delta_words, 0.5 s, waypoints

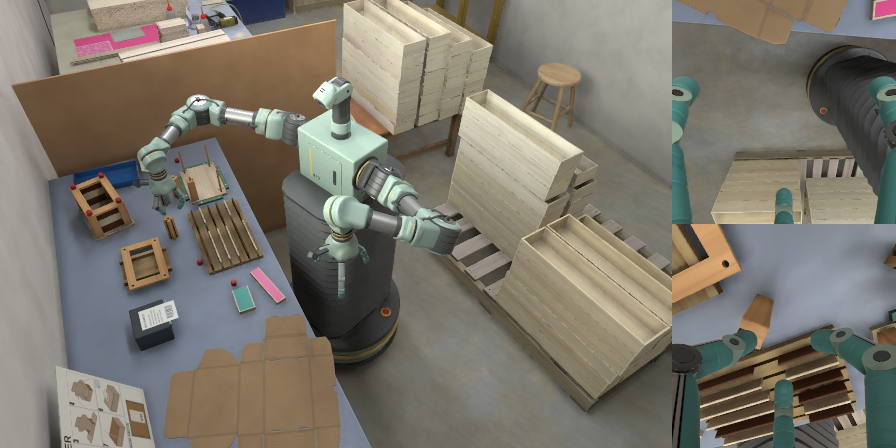R -624 1306 1368, 1 100 1, 46 -2 89, 52, tips 0 -34 147, 30 17 147, -30 17 147. L 16 1125 912, 0 100 0, -86 0 51, 142, tips 0 82 147, 71 -41 147, -71 -41 147. Base. Camera 1444, 0 72 70, 100 0 0

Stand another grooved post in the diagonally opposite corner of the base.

R left 7 down 8 near 34 tipnear 1 ccw 6 tipleft 1 open 1i500501500m500501500 L away 1 tipaway 0 B500500500
